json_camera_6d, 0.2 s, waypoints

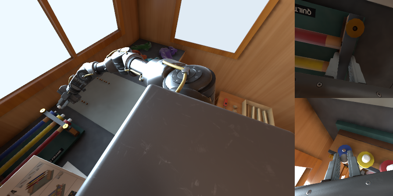R -523 46 697, -69 70 21, 73 66 21, 18. L -658 376 468, 0 61 79, -48 69 -54, 22. Base. Head -64 53. Camera 704, 0 -61 -80
{"right": {"position": [-0.523, 0.046, 0.697], "rotation": [-0.008, -0.293, 0.956, 0.727, 0.655, 0.207], "gripper": 0.018}, "left": {"position": [-0.658, 0.376, 0.468], "rotation": [0.878, 0.379, -0.292, -0.479, 0.692, -0.540], "gripper": 0.022}, "base": [0.000, 0.000, 0.000], "head": [-1.120, 0.919]}

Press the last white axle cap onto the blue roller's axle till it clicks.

{"right": {"position": [-0.524, 0.046, 0.697], "rotation": [-0.011, -0.294, 0.956, 0.728, 0.653, 0.209], "gripper": 0.000}, "left": {"position": [-0.658, 0.376, 0.468], "rotation": [0.880, 0.376, -0.291, -0.476, 0.700, -0.532], "gripper": 0.000}, "base": [0.000, 0.000, 0.000], "head": [-1.120, 0.919]}
